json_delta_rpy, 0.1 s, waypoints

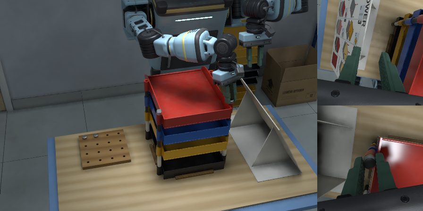R 620 -4 338, 24 10 -97, 38 -93 -1, 19. L 525 121 418, 26 1 -97, 0 -100 -1, 30. Base. Camera 1754 -544 1240, -78 18 -60, 23 97 0

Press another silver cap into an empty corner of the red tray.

{"right": {"position": {"x": -0.1, "y": 0.2, "z": 0.5}, "rotation": {"roll": -0.3, "pitch": 0.1, "yaw": -0.8}, "grip": 0.00}, "left": {"position": {"x": 0.3, "y": -0.4, "z": -0.2}, "rotation": {"roll": -0.5, "pitch": -0.1, "yaw": -0.8}}, "base": {"forward": 0.0, "left": 0.7, "turn_left": 0.0}}
